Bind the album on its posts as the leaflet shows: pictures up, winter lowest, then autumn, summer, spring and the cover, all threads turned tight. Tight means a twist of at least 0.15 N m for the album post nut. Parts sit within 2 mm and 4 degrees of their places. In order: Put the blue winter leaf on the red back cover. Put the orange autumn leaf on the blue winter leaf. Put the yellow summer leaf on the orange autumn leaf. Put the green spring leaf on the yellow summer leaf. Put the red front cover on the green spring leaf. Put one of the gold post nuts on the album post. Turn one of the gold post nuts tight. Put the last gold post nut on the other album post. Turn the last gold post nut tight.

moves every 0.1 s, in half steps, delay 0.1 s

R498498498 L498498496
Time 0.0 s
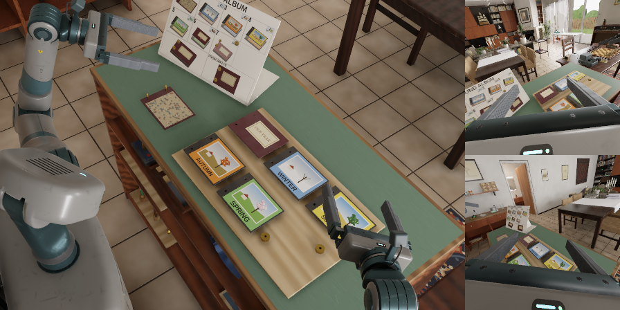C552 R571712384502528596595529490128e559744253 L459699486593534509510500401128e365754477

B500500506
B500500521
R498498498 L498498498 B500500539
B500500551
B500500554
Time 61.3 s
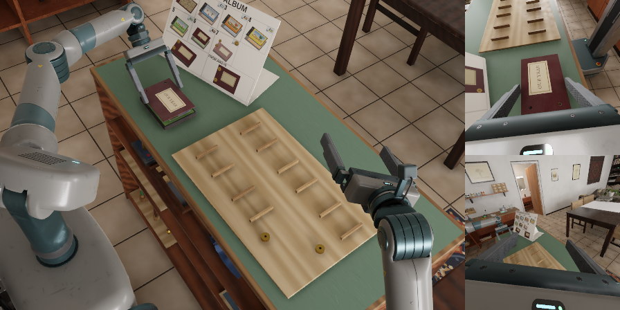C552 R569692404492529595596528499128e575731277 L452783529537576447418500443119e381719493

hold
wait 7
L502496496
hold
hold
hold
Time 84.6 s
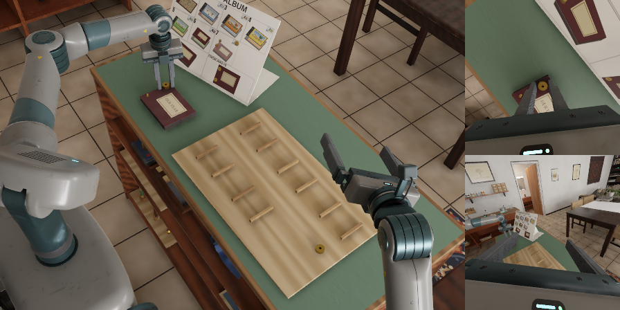C552 R569692404492529595596528500128e575730277 L452787544500600500593500536033e383711494

L500496496500354500500
L500496498500356500500
L498496498500356500500
L498496498500360500500
L498496498500396500500e508496502
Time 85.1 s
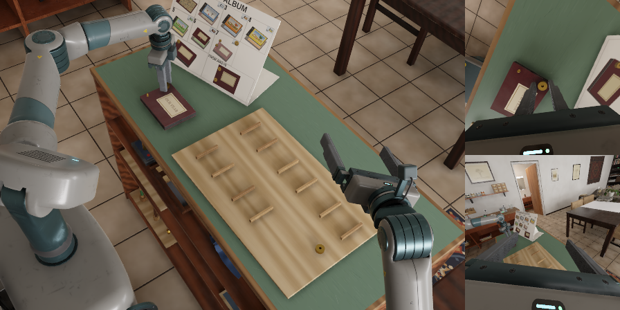C552 R569692404492529595596528500128e575730277 L452787544500600500516500599033e383711494

L500496498500442500500
hold
L500498496500494500490
hold
L500498498500506500496
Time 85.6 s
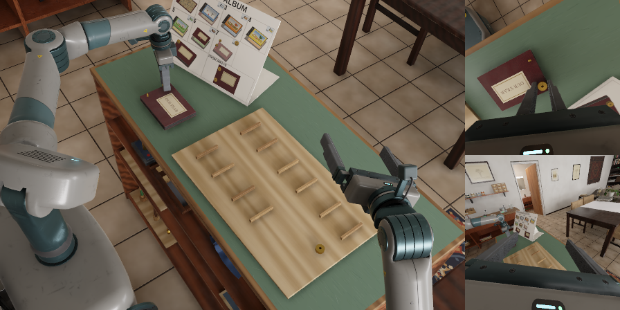C552 R569692404492529595596528499128e575730277 L452786544500600500471500596025e383710494

L500498498500542500500
L500498498500588500500
L500498498500624500500
L500498498500640500500
L500498496500644500500
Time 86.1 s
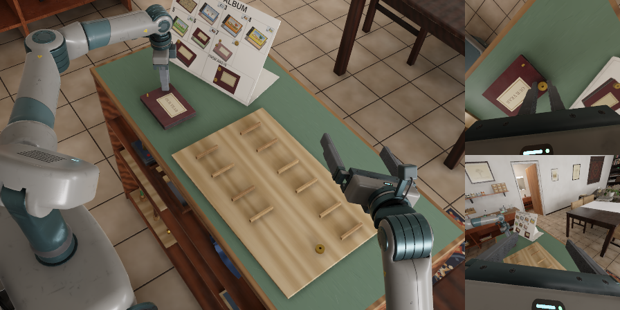C552 R569692404492529595596528500128e575730277 L452786544500600500509500600025e383710494

L498500496500644500500
L498500496500644500500e504498500
L498500496500644500500
L498500496500644500500
L498500496500646500500
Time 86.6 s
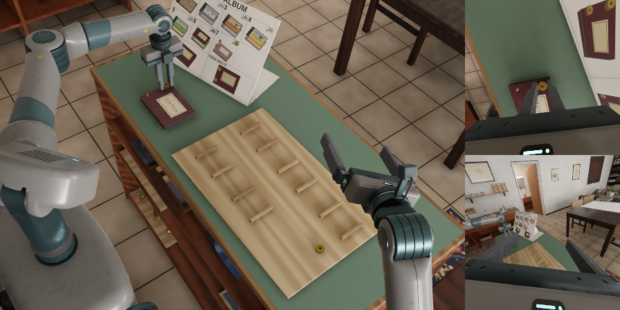C552 R569692404492529595596528500128e575730277 L452787544500600500590500544025e383710494

L498500496500646500500
L498500498500646500500
L498500498500644500500
L498500498500644500500e508494502
L498500498500644500500
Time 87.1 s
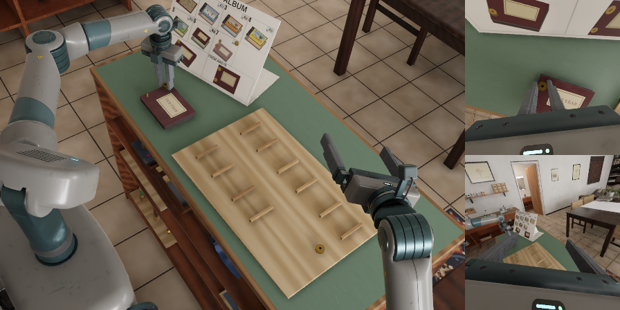C552 R569692403492529595596528500128e575730277 L452787544500600500583500444025e383711494

L498500498500646500500
L498500498500646500500
L496500498500646500500
L496500498500644500500
L496500498500644500500
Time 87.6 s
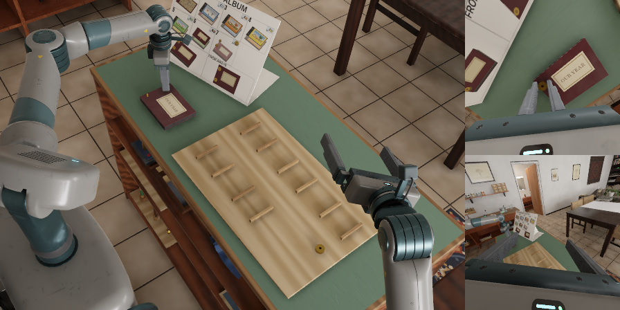C552 R569692403492529596596528500128e575730277 L452787544500600500494500400025e383710494

L496500498502644500500
L498500500502646500500
L498500500502646500500e508500502
L498500500500646502500
L498500500500644500500
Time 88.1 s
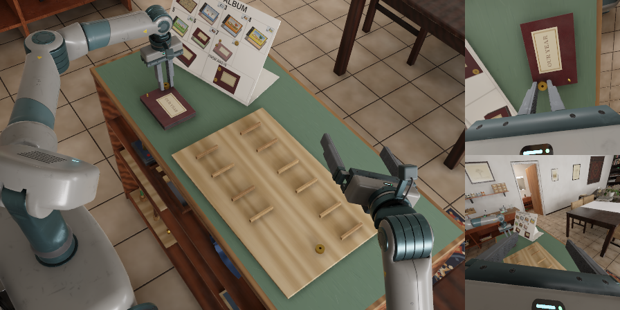C552 R569692403492529596596528500128e575730277 L452787544500600500411500455025e383711494

L498500498500644500500
L498500498502644500500
L498500498502640500500e506498502
L498500498502604500500
L500500498500560500500
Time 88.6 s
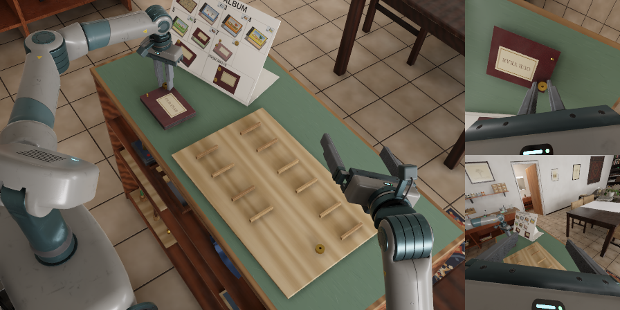C552 R569692404492529595596528500128e575730277 L452787544500600500415500553025e383711494

hold
hold
hold
hold
L500500498500498500510
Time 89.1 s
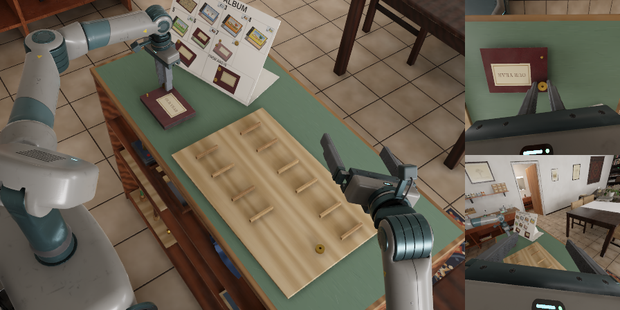C552 R569692404492529596596528500128e575730277 L452787544500600500432500574025e383710494

L500500498500498500508
hold
hold
L498496498500478500500
L498494498500436500500
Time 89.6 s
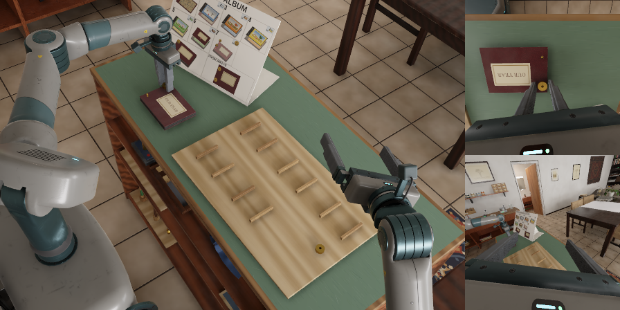C552 R569692404492529595596528500128e575730277 L452787544500600500432500573033e383711494

L498496498500394500500
L500496498500366500500
L500498498500358500500
L500496498500356500500e508498502
L500496498500356500500
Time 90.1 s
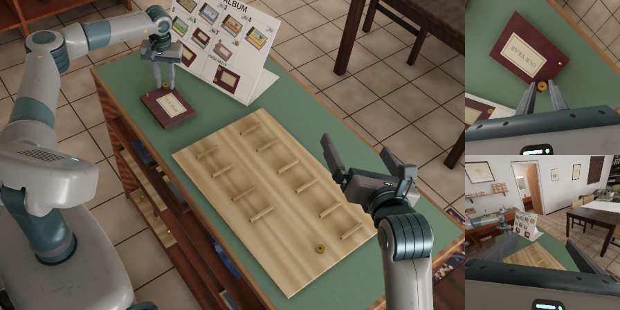C552 R569692404492529595596528500128e575730277 L452787544500600500400500503033e383711494

L500496498500354500500
L500498496500354500500
L500498496500354500500
L498498496500354500500
L498496498500354500500e508498502
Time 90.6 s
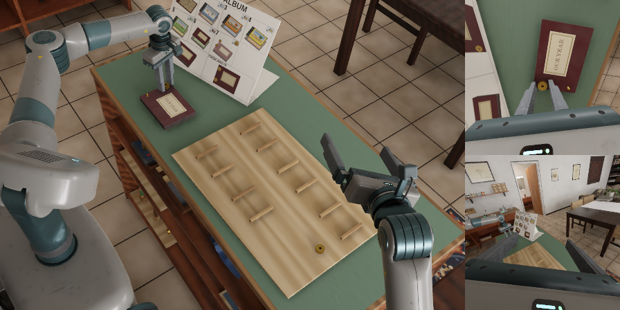C552 R569692404492529595596528499128e575730277 L452787544500600500447500415033e383711494

L498496498500356500500
L500496498500356500500
L500498496500356500500
L500498498500354500500
L500498498502354500500e504498500
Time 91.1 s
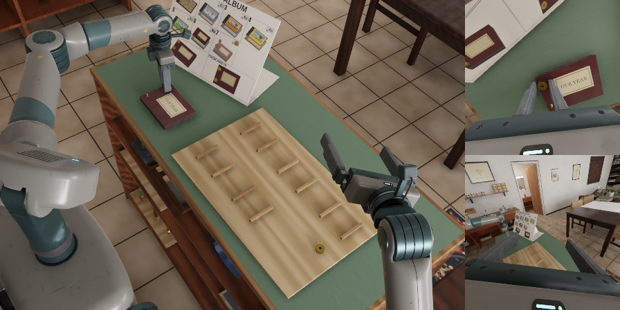C552 R569692404492529595596528500128e575730277 L452787544500600500546500411033e383711494

L498496498502354500500
L500496498500354500500
L498496498500356500500
L500498498500356500500
L500498498500356500500
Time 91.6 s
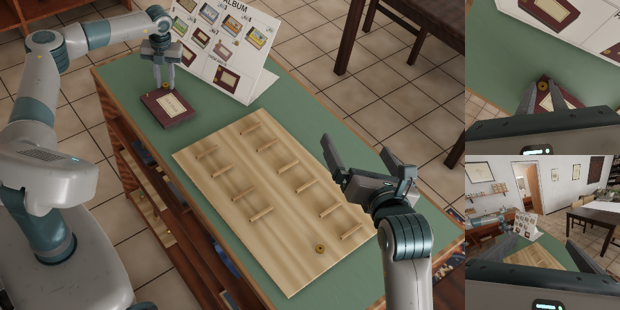C552 R569692404492529595596528500128e575730277 L452787544500600500600500496033e383711494

L500496496500354500500e508498502
L500496496500354500500
L500496498500354500500
L500496498500354500500
L498498498500354500500
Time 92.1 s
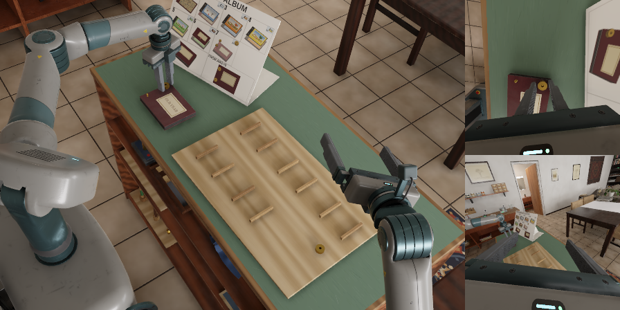C552 R569692404492529595596528499128e575730277 L452787544500600500554500584033e383711494

L498498498500356500500e508500502
L498498498500376500500
L500496496500420500500
hold
L500496496500488500500
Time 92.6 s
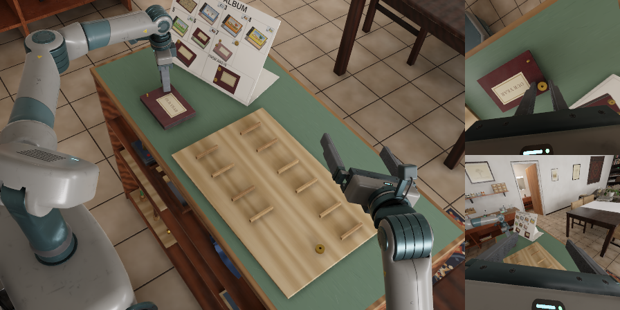C552 R569692404492529595596528500128e575730277 L452787544500600500472500596033e383711494

L500498498500498500490
hold
hold
L500498498500500500497
L500498498500522500500
L498498498500564500500
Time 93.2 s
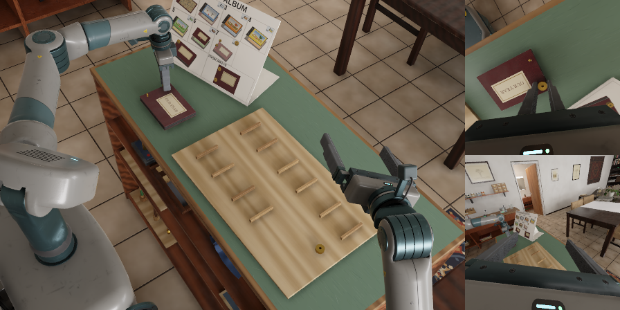C552 R569692404492529595596528500128e575730277 L452787544500600500470500595024e383711494

L498498498500606500500
L498498498500632500500
L500498498500642500500e506498500
L500500498500646500500
L500500498500646500500
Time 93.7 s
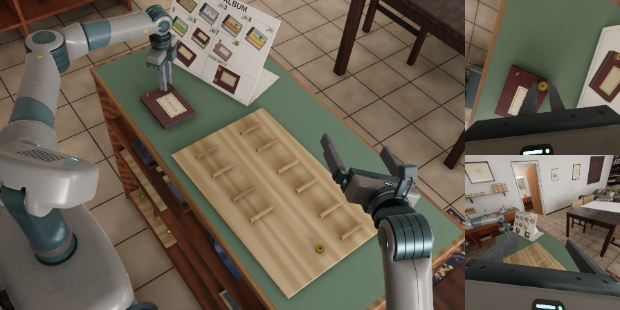C552 R569692404492529595596528500128e575730277 L452787544500600500546500589024e383711494

L500500496500646500500
L498500496500644500500
L498500496500644500500
L498500496500644500500e506496502
L498500496500646500500
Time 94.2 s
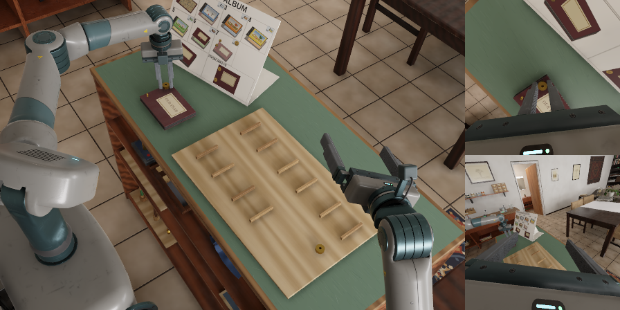C552 R569692404492529595596528500128e575730277 L452787544500600500600500505024e383711494

L498500496500646500500
L498500496500646500500
L498500498500646500500
L498500498500644500500
L498500498500644500500
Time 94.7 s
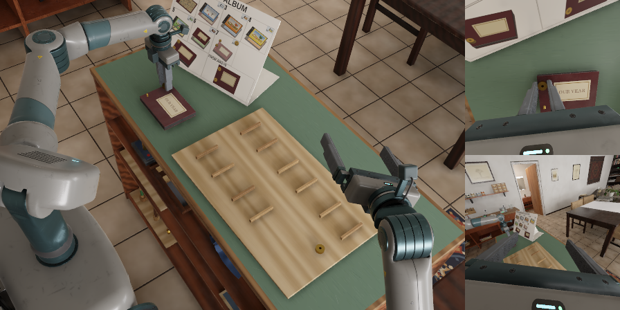C552 R569692404492529596596528499128e575730277 L452787544500600500554500416024e383711494

L498500498500644500500
L498500498500646500500e506496500
L498500498500646500500
L498500498500646500500
L498500498500644500500
